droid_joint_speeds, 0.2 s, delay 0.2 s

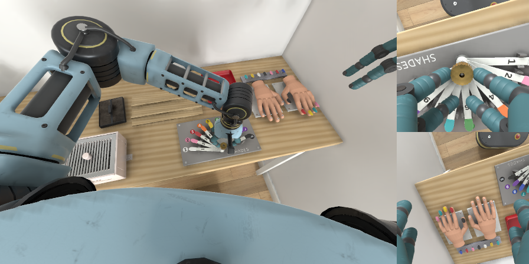R joints 3 132 11 108 -46 88 110, 385 -352 1163, 0 0 -100, 0 100 0, 112, tips 19 -66 131, 19 66 131, -19 66 131, -19 -66 131. L joints 94 4 -108 102 -89 72 -171, 341 -62 885, 0 0 -100, -5 100 0, 22, tips 19 18 131, 19 -20 132, -19 -12 130, -19 11 130. Torso joints 700. Base. Head 6 63. Camera 116 5 1379, 45 5 -89, 11 -99 0

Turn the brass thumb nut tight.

[0.00, 0.00, 0.00, 0.00, 0.00, 0.01, 0.00, 0.00, 0.000, 0.000, 0.000, 0.000, 0.000, 0.000, 0.000, 0.000, 0.000, 0.000, 0.000, 0.000, 0.04, 0.11, -0.03, 0.17, -0.02, -0.03, 1.88, 0.72, 0.000, 0.000, 0.000, 0.000, 0.010, 0.000, 0.000, -0.010, 0.003, 0.000, 0.010, 0.003, -0.002, 0.000, 0.000, 0.00, 0.00, 0.00]
